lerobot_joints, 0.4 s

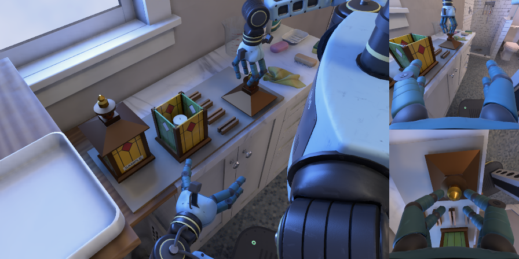R joints 89 103 -102 133 81 -80 -120, 309 -380 128, 0 0 -100, -87 49 0, 34, tips 18 -25 131, 19 25 131, -19 25 131, -19 -25 131. L joints -26 4 6 131 -97 96 -166, 274 54 151, -1 -97 -24, -100 1 0, 112, tips 19 66 131, 19 -66 131, -19 -66 131, -19 66 131. Torso joints 791. Base. Camera 152 367 700, 30 -59 -74, -92 -40 -6
{"right_j1.pos": 89.2, "right_j2.pos": 102.6, "right_j3.pos": -102.1, "right_j4.pos": 132.8, "right_j5.pos": 81.5, "right_j6.pos": -80.3, "right_j7.pos": -119.7, "right_grip.pos": 31, "right_thumb_x.pos": 18.4, "right_thumb_y.pos": -25.1, "right_thumb_z.pos": 131.3, "right_index_x.pos": 18.6, "right_index_y.pos": 25.3, "right_index_z.pos": 130.8, "right_middle_x.pos": -18.6, "right_middle_y.pos": 24.8, "right_middle_z.pos": 130.7, "right_ring_x.pos": -18.6, "right_ring_y.pos": -25.1, "right_ring_z.pos": 131.4, "left_j1.pos": -26.3, "left_j2.pos": 3.8, "left_j3.pos": 5.5, "left_j4.pos": 131.2, "left_j5.pos": -96.7, "left_j6.pos": 95.6, "left_j7.pos": -165.8, "left_grip.pos": 100, "left_thumb_x.pos": 18.6, "left_thumb_y.pos": 66.1, "left_thumb_z.pos": 131.0, "left_index_x.pos": 18.6, "left_index_y.pos": -66.1, "left_index_z.pos": 131.0, "left_middle_x.pos": -18.6, "left_middle_y.pos": -66.1, "left_middle_z.pos": 131.0, "left_ring_x.pos": -18.6, "left_ring_y.pos": 66.1, "left_ring_z.pos": 131.0, "t1.pos": 791.1, "forward.pos": 0.0, "left.pos": 0.0, "turn_left.pos": 0.0}

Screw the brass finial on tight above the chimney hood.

{"right_j1.pos": 89.1, "right_j2.pos": 105.3, "right_j3.pos": -102.5, "right_j4.pos": 135.5, "right_j5.pos": 80.7, "right_j6.pos": -80.5, "right_j7.pos": -162.3, "right_grip.pos": 30, "right_thumb_x.pos": 18.4, "right_thumb_y.pos": -25.0, "right_thumb_z.pos": 131.3, "right_index_x.pos": 18.6, "right_index_y.pos": 25.0, "right_index_z.pos": 130.1, "right_middle_x.pos": -18.6, "right_middle_y.pos": 24.3, "right_middle_z.pos": 130.8, "right_ring_x.pos": -18.6, "right_ring_y.pos": -24.3, "right_ring_z.pos": 130.7, "left_j1.pos": -26.3, "left_j2.pos": 3.8, "left_j3.pos": 5.5, "left_j4.pos": 131.1, "left_j5.pos": -96.7, "left_j6.pos": 95.6, "left_j7.pos": -165.9, "left_grip.pos": 100, "left_thumb_x.pos": 18.6, "left_thumb_y.pos": 66.1, "left_thumb_z.pos": 131.0, "left_index_x.pos": 18.6, "left_index_y.pos": -66.2, "left_index_z.pos": 131.0, "left_middle_x.pos": -18.6, "left_middle_y.pos": -66.2, "left_middle_z.pos": 131.0, "left_ring_x.pos": -18.6, "left_ring_y.pos": 66.2, "left_ring_z.pos": 131.0, "t1.pos": 791.3, "forward.pos": -0.1, "left.pos": 0.1, "turn_left.pos": 0.0}
